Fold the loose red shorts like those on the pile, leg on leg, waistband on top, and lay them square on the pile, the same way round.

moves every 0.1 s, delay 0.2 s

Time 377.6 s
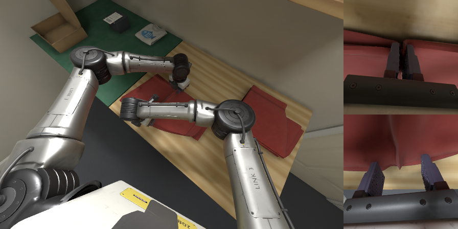C568 R471638293509598516586500449064e547581272 L512640337500600500575500434010e433578322 E525569

R500506500 L500499500
R500504500
hold
R500501500
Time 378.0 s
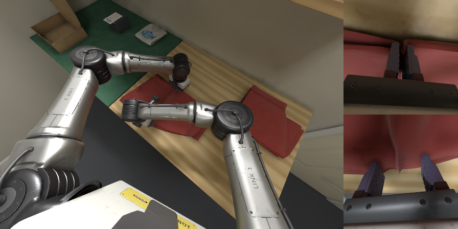C568 R472641293509598516586500449064e547583272 L512639337500600500575500434010e433578322 E525569

hold
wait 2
R500501501
R500502501
R501504501
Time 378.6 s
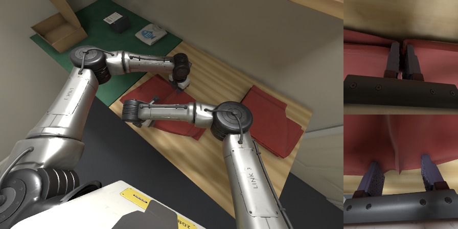C568 R472642293509598516586500449064e547583272 L512639337500600500575500434010e433578322 E525569

R501504501
R501504501
hold
hold
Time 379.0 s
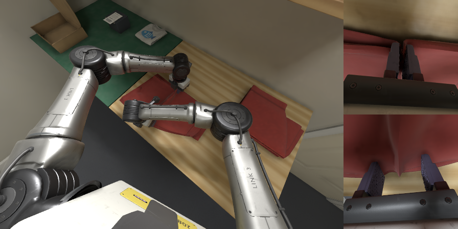C568 R472643294509598516586500449064e547584272 L512639337500600500575500434010e433578322 E525569

R501501501
R501501501500500500496
hold
hold
hold
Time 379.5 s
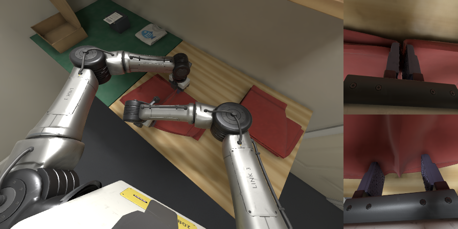C568 R472644294509598516586500449064e547584272 L512639337500600500575500434010e433578322 E525569

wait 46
R500500500500500500496
hold
hold
hold
hold
hold
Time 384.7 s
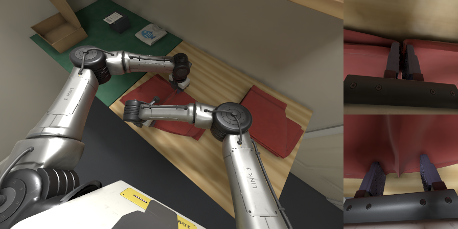C568 R472644294509598516586500449058e547584272 L512639337500600500575500434010e433578322 E525569

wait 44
R501500501500500500496
hold
R501500500500500500496
hold
hold
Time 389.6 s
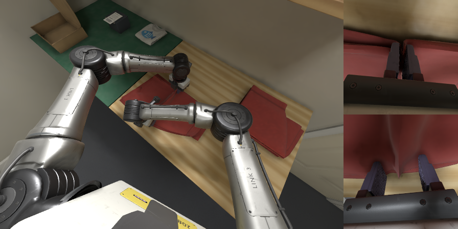C568 R472644294509598516586500449057e547584272 L512639337500600500575500434010e433578322 E525569

R500501501500500499497
hold
R500500500
R500500500
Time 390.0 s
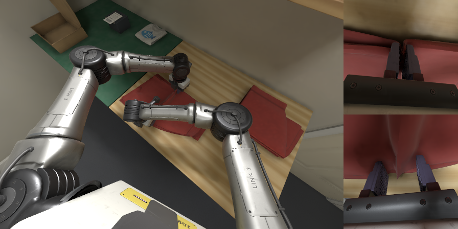C568 R472644294510598516586500449050e547584272 L512639337500600500575500434010e433578322 E525569

R500500500500500500497
R500500500500500500508
hold
hold
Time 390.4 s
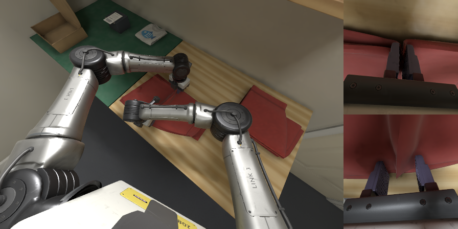C568 R472644294510598516586500449047e547584272 L512639337500600500575500434010e433578322 E525569

R500501500500500500497
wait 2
R500500501
R500500501500500500497
R500500500500500500490
R500500500500500500497
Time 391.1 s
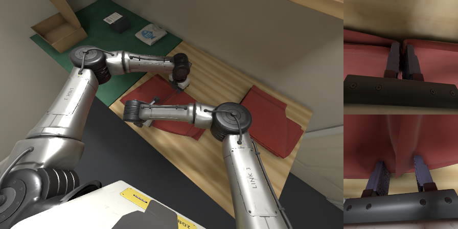C568 R472644294510598516586500449045e547584272 L512639337500600500575500434010e433578322 E525569

R501500500500500500506
hold
hold
R500500500500500500496
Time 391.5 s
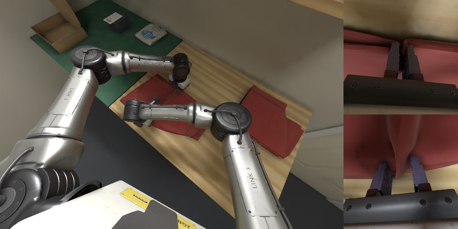C568 R472644294510598516586500449035e547584272 L512639337500600500575500434010e433578322 E525569

hold
hold
hold
hold
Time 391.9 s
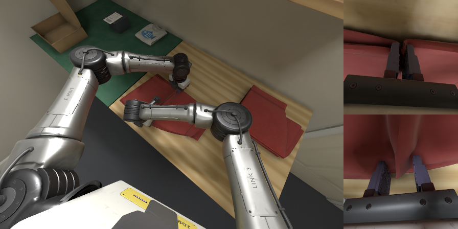C568 R472644294510598516586500449038e547584272 L512639337500600500575500434010e433578322 E525569

hold
R500501500500500500507
hold
hold
R500500500
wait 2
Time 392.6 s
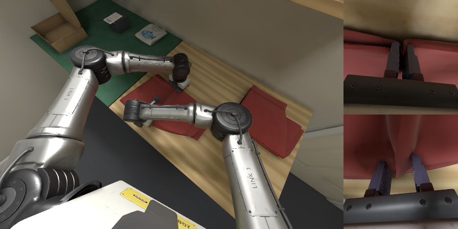C568 R472644294510598516586500449043e547585272 L512639337500600500575500434010e433578322 E525569

R500500500500500500507
hold
hold
hold
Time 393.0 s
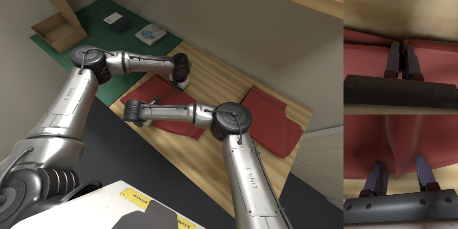C568 R472644294510598516586500449050e547584272 L512639337500600500575500434010e433578322 E525569

R500500500500500500507
hold
hold
hold
R499501500500500500507
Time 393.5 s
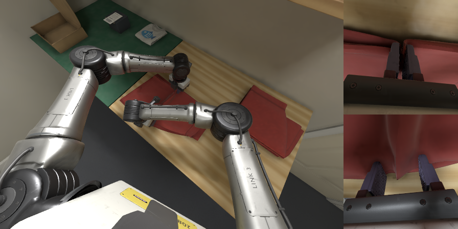C568 R472644294510598516586500449057e547584272 L512639337500600500575500434010e433578322 E525569

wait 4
R500500499
hold
R500498500
R500497501
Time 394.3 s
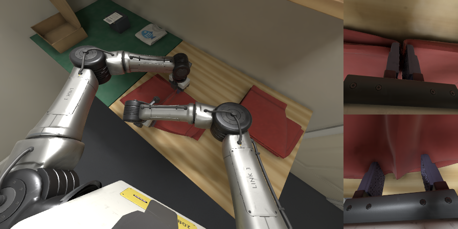C568 R472644294510598516586500449064e547585272 L512639337500600500575500434010e433578322 E525569

R500496501
R501498501
hold
R501501501
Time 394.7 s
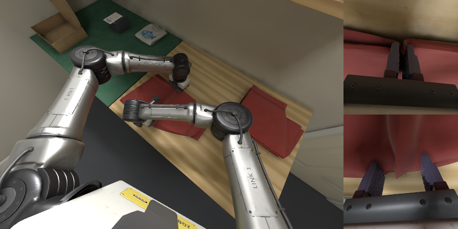C568 R472642294510598516586500449064e547584272 L512639337500600500575500434010e433578322 E525569

R501502501
R501503501
R501503501
R500503501
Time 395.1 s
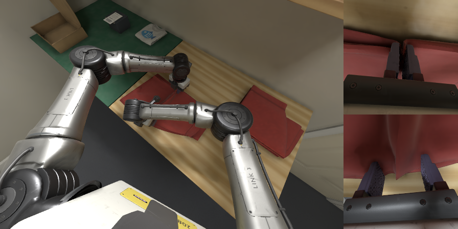C568 R472643294510598516586500449064e547584272 L512639337500600500575500434010e433578322 E525569

R500503500
R500503500
R501504500
L500500500
hold
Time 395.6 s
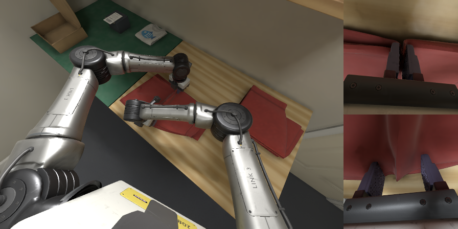C568 R472644294509598516586500449064e547585272 L512639337500600500575500434010e433578322 E525569

R501504500500500500496
hold
hold
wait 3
R501504500500500499496
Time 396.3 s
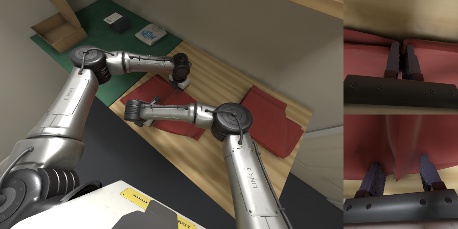C568 R473644294509598516586500449060e548585272 L512639337500600500575500434010e433578322 E525569

R501504501
hold
hold
R501504500500500500496
hold
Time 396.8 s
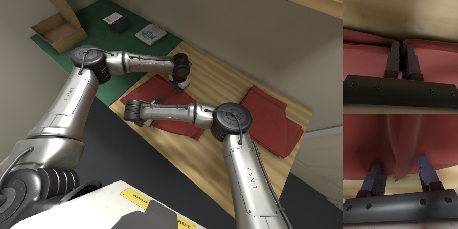C568 R472644295509598516586500449056e547585272 L512639337500600500575500434010e433578322 E525569

R502504500
hold
R502504500501501499496
hold
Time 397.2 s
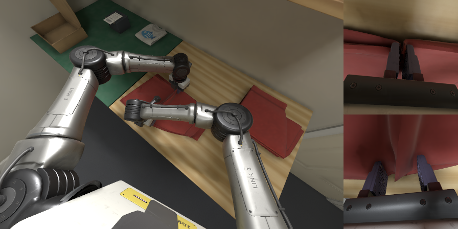C568 R472644295509598516586500449053e548585272 L512639337500600500575500434010e433578322 E525569

R501504500500500499497
hold
R501504500500500500497
hold
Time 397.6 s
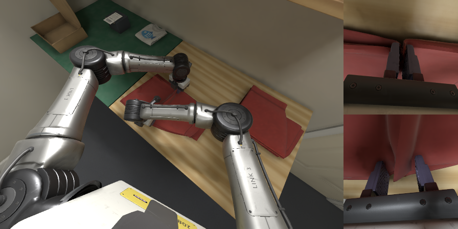C568 R473644295509598516586500449046e547585272 L512639337500600500575500434010e433578322 E525569

R502504500
hold
R502504500500500499496
hold
hold
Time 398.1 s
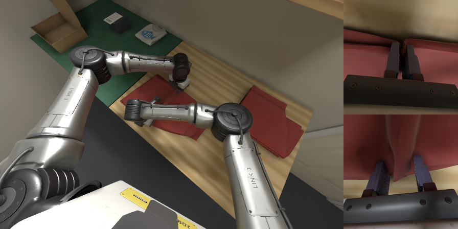C568 R473644295509598516586501449044e548585272 L512639337500600500575500434010e433578322 E525569

hold
R502504500500500500496
hold
hold
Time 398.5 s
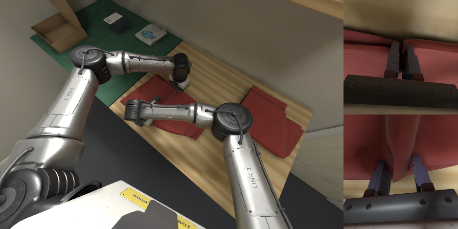C568 R473644295509598516586500449037e548585272 L512639337500600500575500434010e433578322 E525569

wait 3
R501504500500500499496
hold
R502503500500500499495
hold
hold
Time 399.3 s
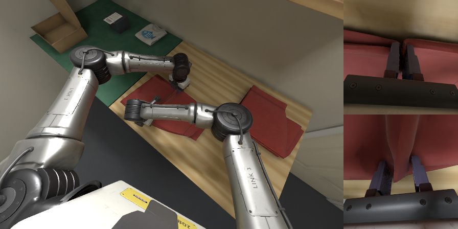C568 R473644295509598516586500449037e548585272 L512639337500600500575500434010e433578322 E525569

R501503500
R501503500500500500496
hold
hold
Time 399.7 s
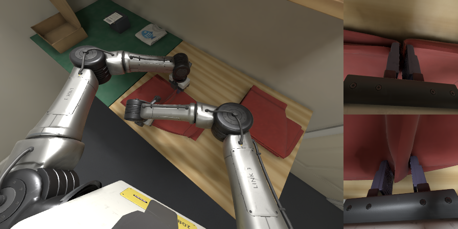C568 R473644295509598516586500449032e548585272 L512639337500600500575500434010e433578322 E525569

hold
R501503500500500499495
hold
hold
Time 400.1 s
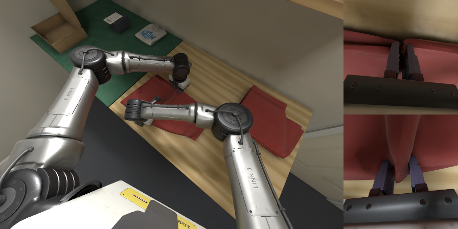C568 R473644295509598516586501449025e548585272 L512639337500600500575500434010e433578322 E525569

hold
R501503500500501500496
hold
R501502499
hold
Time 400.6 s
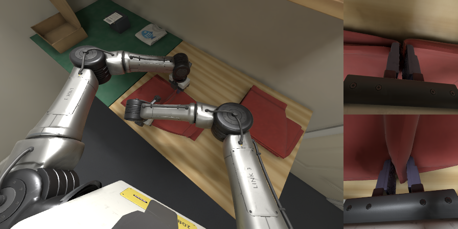C568 R473644295509598517586500449021e548585272 L512639337500600500575500434010e433578322 E525569

R501502500500500500495
hold
hold
hold
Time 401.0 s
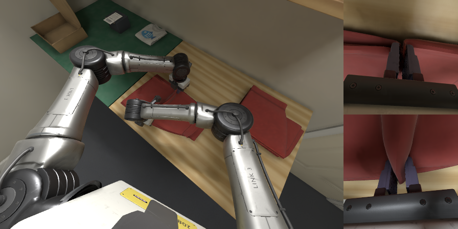C568 R473644295509598517586501449017e548585272 L512639337500600500575500434010e433578322 E525569

R501502499499500499492
R501502499499500499492
R500502499500500500495
R500502499500500500495
hold
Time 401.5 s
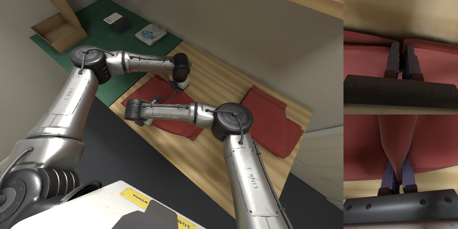C568 R473644295510598516586500449009e548585272 L512639337500600500575500434010e433578322 E525569

hold
hold
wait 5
R500499499e499496501 L500498500
R500495499 L500496500
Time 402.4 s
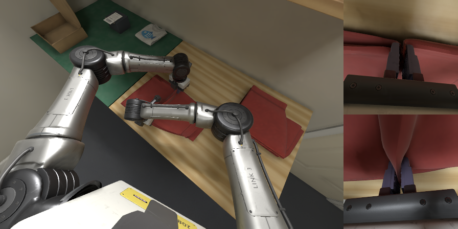C568 R473644295510598517586500449007e548585272 L512639337500600500575500434010e433578322 E525569

R500489499500501500500 L500492500
R500484499499502501500 L500489500e499491501
R499480499499502501500 L500486500
R499479499499502500500 L500485500
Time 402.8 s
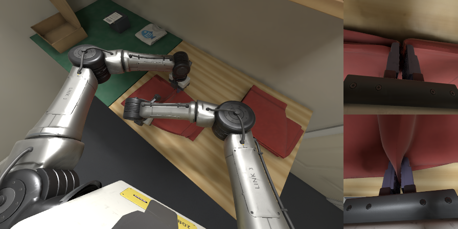C568 R473640295510598516586500448007e548583272 L512637337500600500575500434010e433577322 E525569

R499479499 L500485499
R499480499500502500500 L499485499
R499481499500502501500 L499484499
R499481499 L500483499
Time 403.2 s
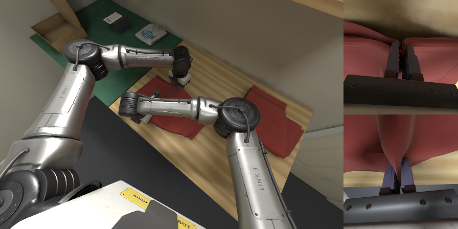C568 R473632295510598515584500446007e548579273 L512630337500600500575500434010e432573322 E525569

R499480498499501500500 L499482499500501500500
R498479498499502500500e500487501 L499481499
R498480498e499487501 L499480499
R498480499500501500500e498487501 L499481499
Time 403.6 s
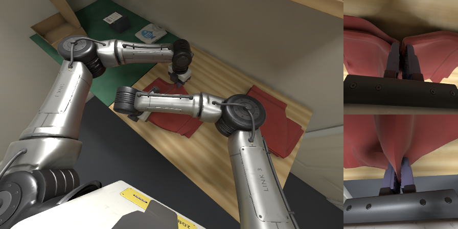C568 R472623294509599514583500444007e549575273 L511623336500600500574500433010e431570322 E525569

R499482499500501500500 L499483498
R498485498500502500500 L499486498
R499489498 L499488499
R499492499 L499493500
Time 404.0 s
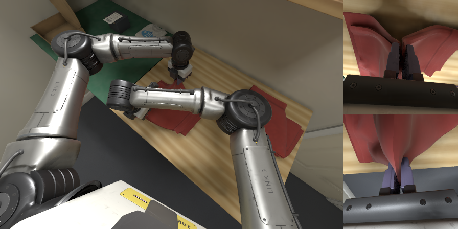C568 R472616293509599514582500443007e548570274 L511616335500600500574500433010e430566322 E525569

R500496500
L500499500
hold
hold
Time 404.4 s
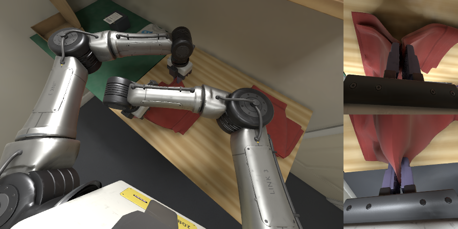C568 R472613293510599513582500442007e548568274 L511613335500600500574500433010e430565322 E525569

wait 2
R500498500499500500500 L500498500
R500495499 L500496500500500499500
R500492498499500499500 L499492500499499499500
R501489498498499499500 L499489500499498498500
R501485497498499498500 L498485500498498498500
